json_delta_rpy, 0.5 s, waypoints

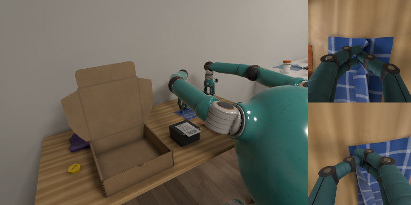R 678 -107 839, -5 -1 -100, -98 -19 5, 0, tips 0 -4 144, 12 -2 145, -12 3 147. L 591 159 837, -34 21 -92, 93 20 -30, 0, tips 0 4 145, 12 -5 147, -12 -6 145. Base. Camera -398 628 1362, 89 -25 -39, -30 -95 -9

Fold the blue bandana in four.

{"right": {"position": {"x": 1.2, "y": 0.3, "z": -4.9}, "thumb": {"thumb_x": 0.0, "thumb_y": 26.1, "thumb_z": -17.1}, "index": {"index_x": 0.0, "index_y": -18.0, "index_z": -11.0}, "middle": {"middle_x": 0.0, "middle_y": -23.8, "middle_z": -13.8}}, "left": {"position": {"x": 1.1, "y": 0.2, "z": -3.6}, "rotation": {"roll": 0.0, "pitch": -0.1, "yaw": 0.0}, "thumb": {"thumb_x": 0.0, "thumb_y": -27.7, "thumb_z": -18.3}, "index": {"index_x": 0.0, "index_y": 24.2, "index_z": -13.2}, "middle": {"middle_x": 0.0, "middle_y": 18.7, "middle_z": -9.7}}}
